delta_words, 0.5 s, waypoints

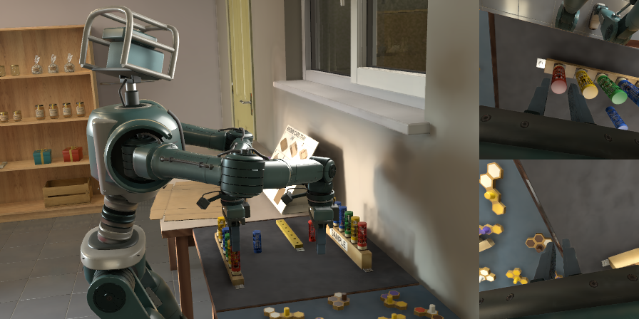R 181 546 1286, -1 100 0, 0 0 100, 12. L -40 562 1375, 0 100 0, -17 0 99, 30. Base. Camera 670, -1 23 97, 100 5 0

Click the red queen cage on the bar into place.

R right 0 L up 7 tipaway 0 B500500500
